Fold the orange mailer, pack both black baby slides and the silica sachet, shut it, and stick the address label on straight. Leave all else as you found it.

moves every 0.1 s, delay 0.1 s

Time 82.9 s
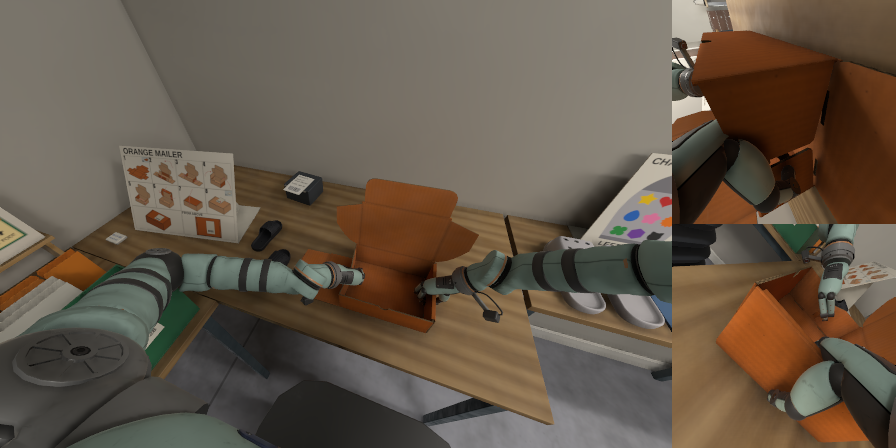C545 R559646319500600500405500532004t513532603i519548604m504549603e604546274 L509641342514562577403492524000t512472592i516458592m506461551e411590309

L500495501t501502499i500497500
Ri498479489 L499488497496500500500t501507499i499489499m499500503
L496476491488501502500t500513499i498485499m499502505
L492470489483501503500i498484499m500502507
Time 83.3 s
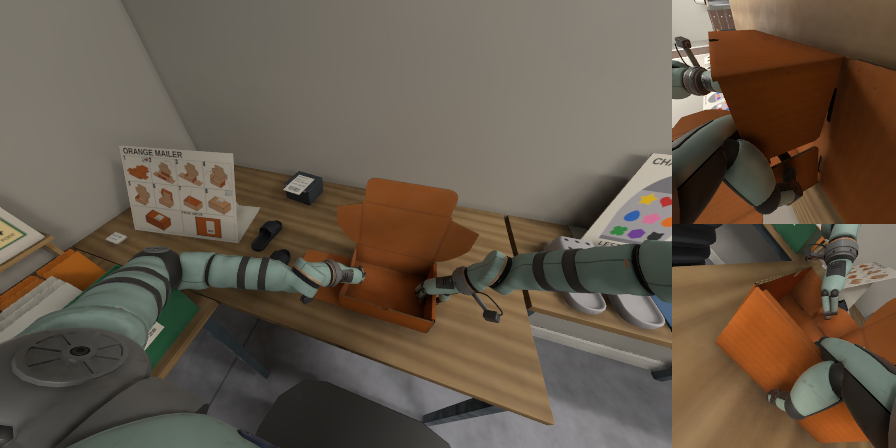C545 R559646319500600500405500532003t513532603i518547604m504548604e604546274 L509638342514564576403493524004t513475591i516454592m506461552e411588310

L489471489481500503500t500506500m500500505
L485477492481498501500t501500500m500500505
L480485496482495499500t500498500m500500504
L477492498482493498500m500501503
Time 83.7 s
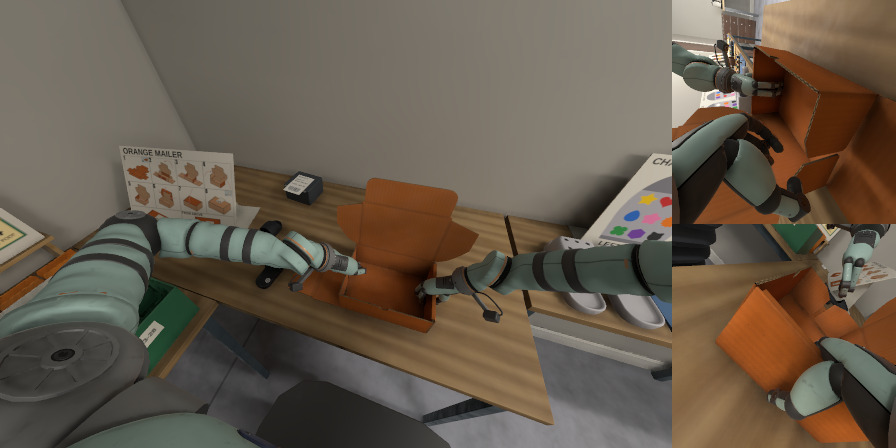C545 R558646319500600500405500532003t513532603i518547604m504548604e604546274 L504627337511582557403496525022t514485591i514438591m505463559e407570316

L475496500483491498500
L474498501483491497500
L474500501483491497500
L474500502484490497500
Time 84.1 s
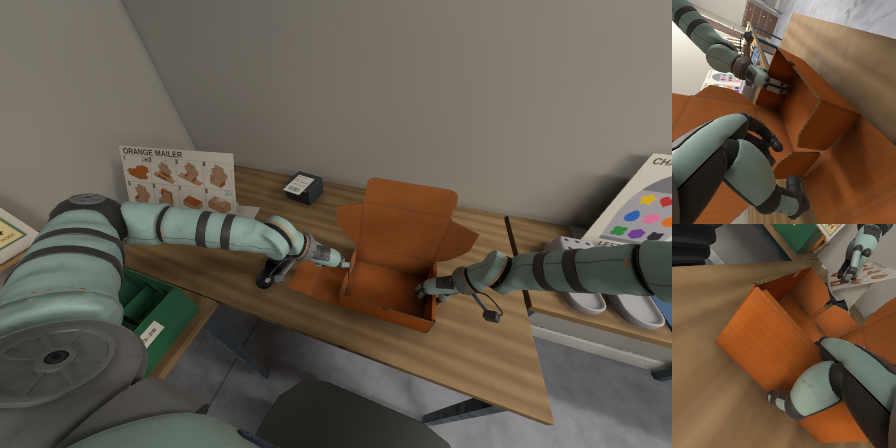C545 R559646319500600500405500532003t513532603i518547604m504548604e604546274 L493625335509593535401505512020t513483591i514438591m505463562e399559313

L474500501484490497500
L472504502484491497500
L470510504485491497500
L470518505488493498500
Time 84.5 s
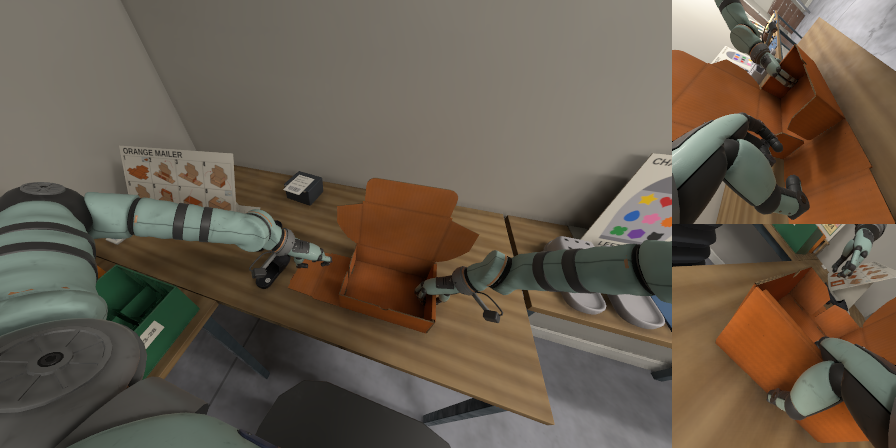C545 R559646319500600500405500532003t513532603i518547604m504548604e604546274 L481627336511599512401511496020t513483591i514438591m505463562e393551309

L473527506494497499500
L476534506498499500500
L477537506
L482528505
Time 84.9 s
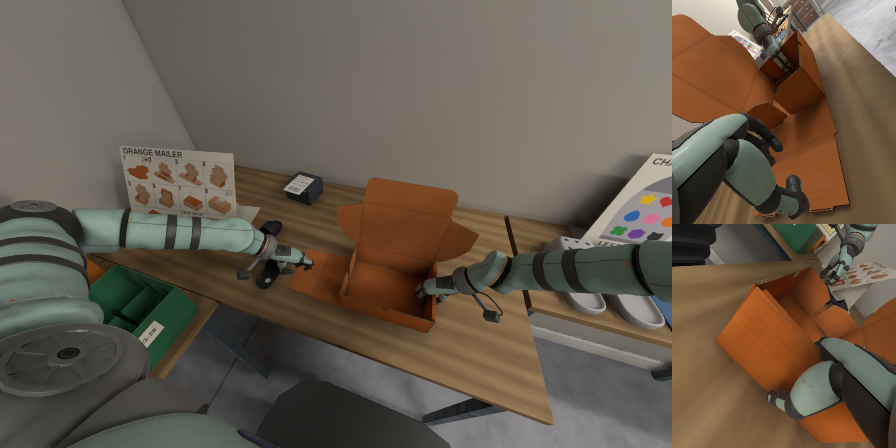C545 R559646319500600500405500532003t513532603i518547604m504548604e604546274 L468638338512599502402512488020t513483591i514438591m505463562e389558304

L492512502
hold
Rt505531482m500494497
L501498500500500500500
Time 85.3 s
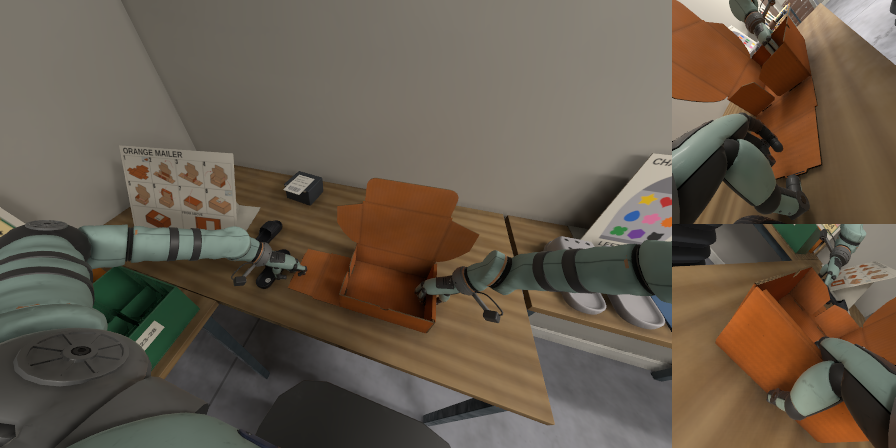C545 R559646319500600500405500532003t513532603i518547604m504548604e604546274 L464646340512599502402512487020t513483591i514438591m505463562e388563302

hold
hold
L501504499500500501500
L502508500500500502500
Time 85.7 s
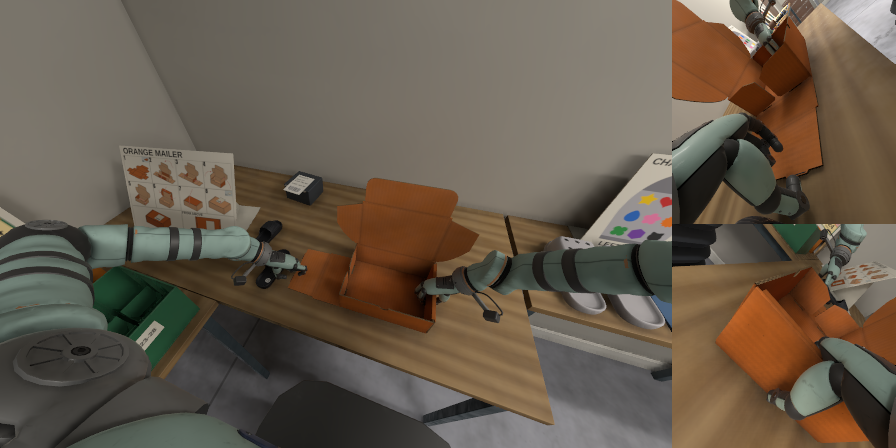C545 R559646319500600500405500532003t513532603i518547604m504548604e604546274 L464646340512599502402512487020t513483591i514438591m505463562e388563302

L502508500500500502500e507502507
L502508499500500502500
L505504499
L506501498
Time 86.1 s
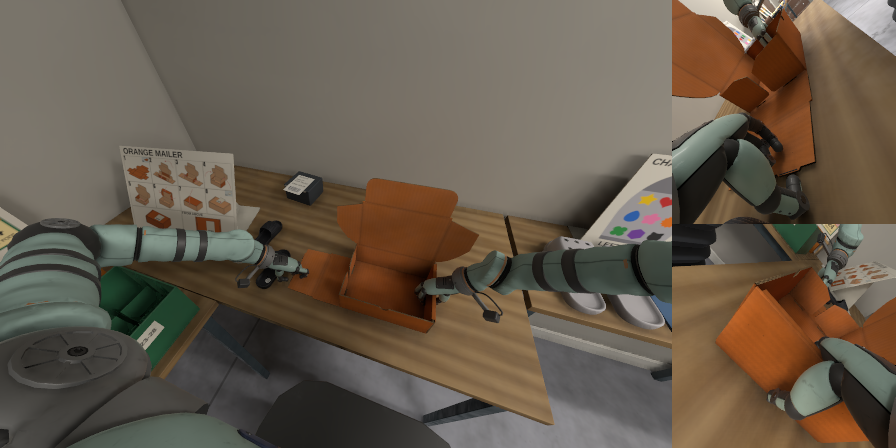C545 R559646319500600500405500532003t513532603i518547604m504548604e604546274 L464650340509600502401510488020t513483590i514438591m505463562e391565304

L507501497
L507500497500500499500t501500501i500500501
L506499497500501492500
L505497497501500485500
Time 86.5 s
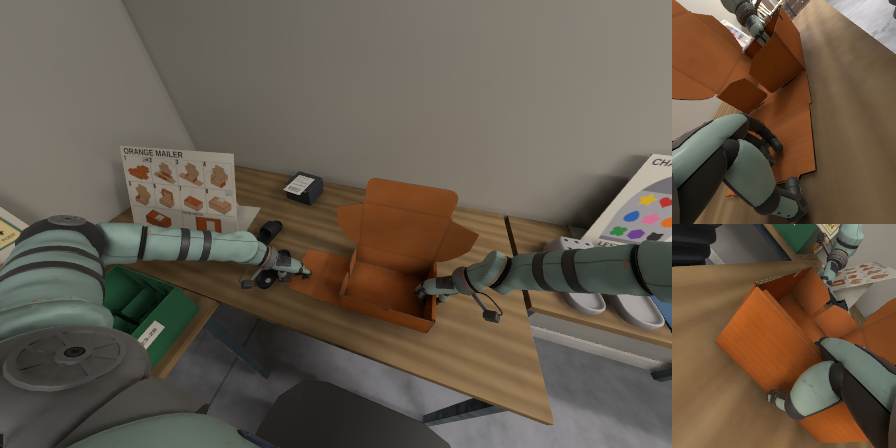C545 R559646319500600500405500532003t513532603i518547604m504548604e604546274 L467650339509600502401509488021t512485591i514438591m505463562e392564306

L504495498502500481500t503497500
L504493498502500480500t504496499e490540466
L504490498503499481500t505495498e494539466
Rm500493496 L503486498503499483500t505493497e497532470
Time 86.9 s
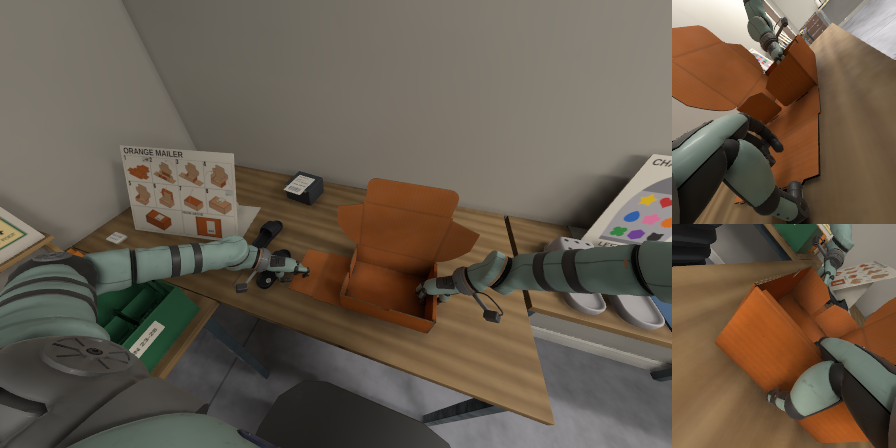C545 R559646319500600500405500532003t513531603i518547604m504548603e605546274 L468648339533594503406533489024t511488593i514438592m505463562e387577294

L505483497502499487500t505492497e499521479
L509482496501499493500t504491497e499512488
L513482496500500498500t504491497e499504495
L516482495499500501500t504491498e499497502
